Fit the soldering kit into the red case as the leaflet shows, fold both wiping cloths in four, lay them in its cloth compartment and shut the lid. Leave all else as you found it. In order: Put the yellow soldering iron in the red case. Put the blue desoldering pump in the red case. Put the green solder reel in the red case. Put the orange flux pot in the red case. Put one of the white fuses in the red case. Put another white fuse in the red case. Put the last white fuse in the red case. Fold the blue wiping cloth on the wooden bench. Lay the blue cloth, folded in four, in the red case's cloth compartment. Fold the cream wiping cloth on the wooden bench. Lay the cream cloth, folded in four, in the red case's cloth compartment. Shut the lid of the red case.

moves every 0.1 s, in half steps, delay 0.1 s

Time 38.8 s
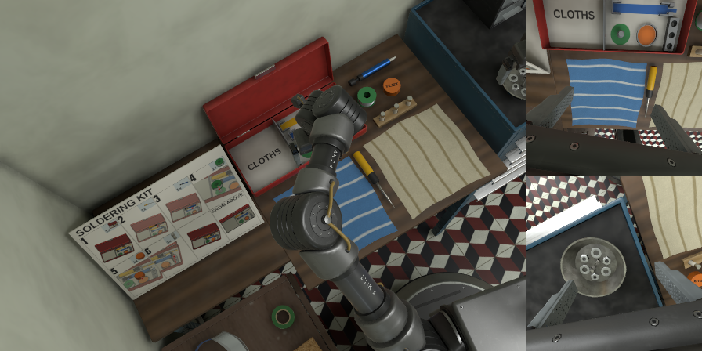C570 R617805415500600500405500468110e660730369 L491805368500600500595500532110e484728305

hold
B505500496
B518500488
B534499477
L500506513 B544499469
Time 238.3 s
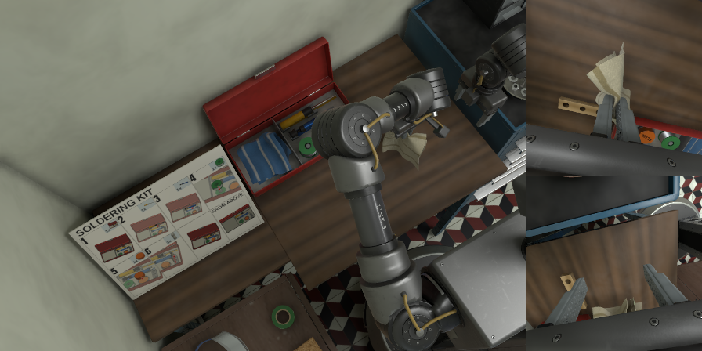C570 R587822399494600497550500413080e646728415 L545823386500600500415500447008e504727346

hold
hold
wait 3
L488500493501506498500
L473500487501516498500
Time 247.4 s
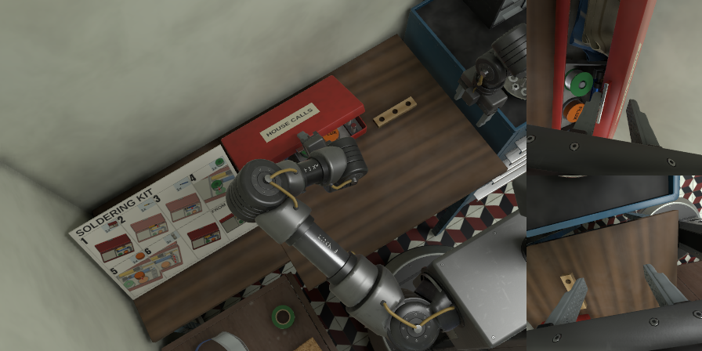C570 R587822399494600497550500413080e646728415 L480826384462564566468423556037e461741325

L508556486
L505544491
L503536495
L502530497
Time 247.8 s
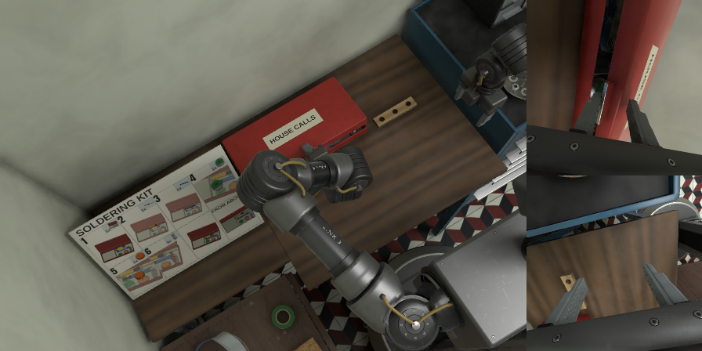C570 R587822399494600497550500413080e646728415 L482838381462564566468423556037e464750332

L501526498
L501522498
L500516500
L500508500
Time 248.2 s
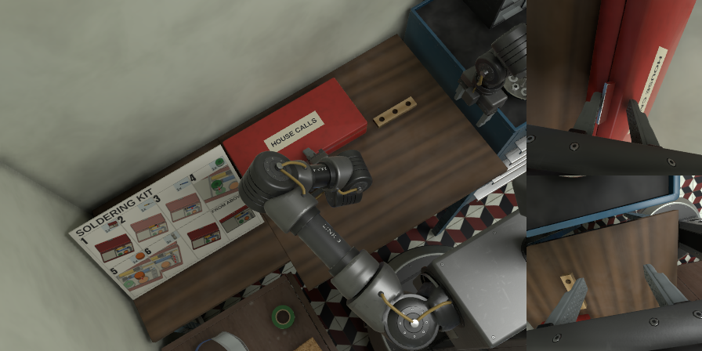C570 R587822399494600497550500413080e646728415 L482844380462564567468423555037e464756334

hold
hold
L500502496498500499514
L503498495
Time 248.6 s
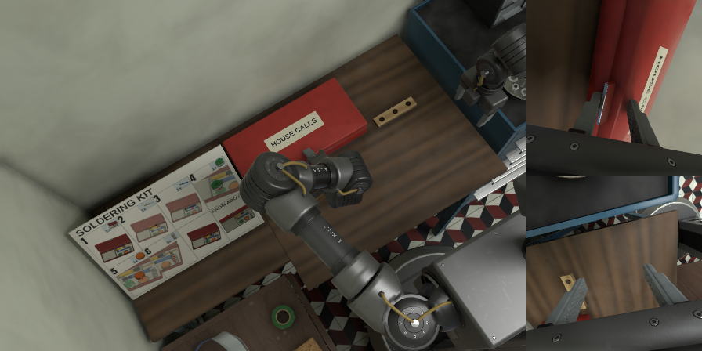C570 R587822399493600497550500413080e646728415 L482844380461563567468423555038e464756334

L506494490
L509484484
L518468473497500498500e550440526
L522452466495500497500e569408528
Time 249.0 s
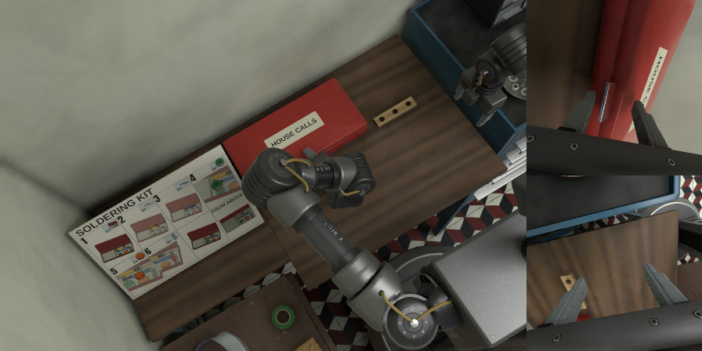C570 R587822399494600497550500413080e646728415 L484842378462564567468423556052e470750337

L521434463491498495500e549390498
L520424465486498492500e509386457
L517418466481500489500e476400422
L516416468479500488500e460414408
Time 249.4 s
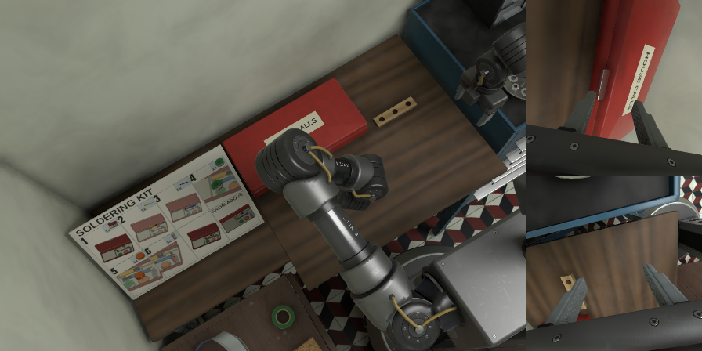C570 R587823399493600496550500413080e646728415 L488828370465571561464429561052e474727330

L513422473481500489500
L515432478484500491500
L513450485488500493500
L508470491493500496500
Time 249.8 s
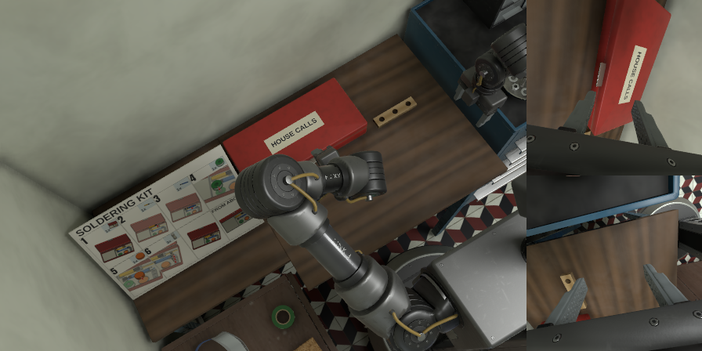C570 R587822399494600497550500413080e646728415 L491812365470580552459440569052e470715315

L502486497497500498500
hold
hold
hold
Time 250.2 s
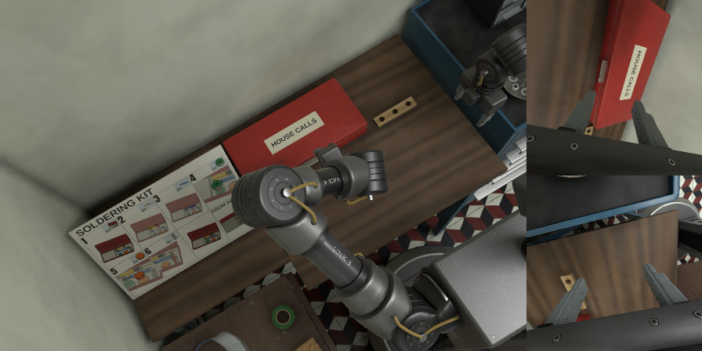C570 R587822399494600497550500413080e646728415 L492810364471582550459443571052e469713313

hold
hold
hold
hold
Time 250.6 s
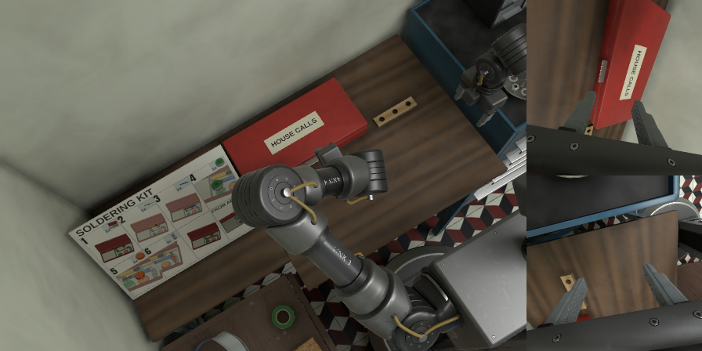C570 R587822399493600497550500413080e646728415 L492810364471582550459443571052e469714313

hold
hold
hold
hold
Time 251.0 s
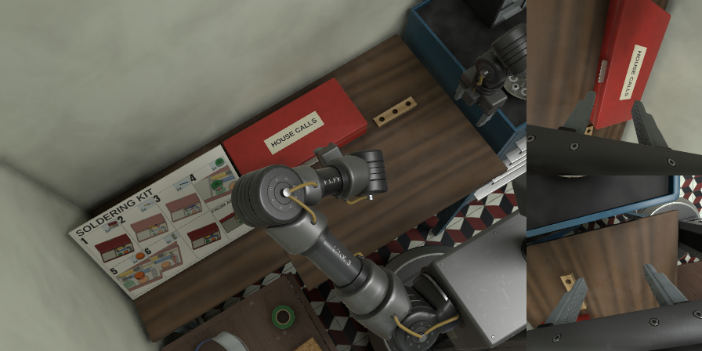C570 R587822399494600497550500413080e646728415 L492810364471582550459443571052e469714313

hold
hold
hold
hold
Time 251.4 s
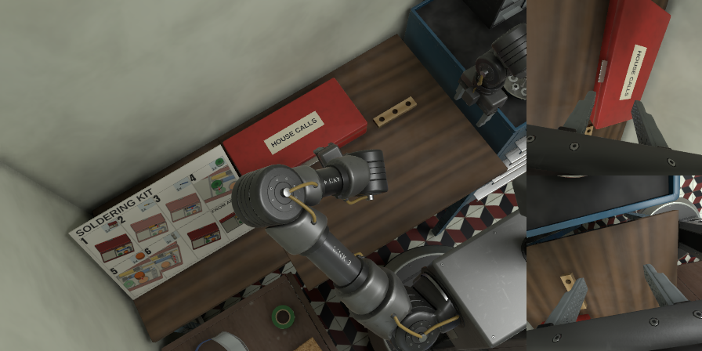C570 R587822399494600497550500413080e646728415 L492810364471582550459443571052e469714313

done
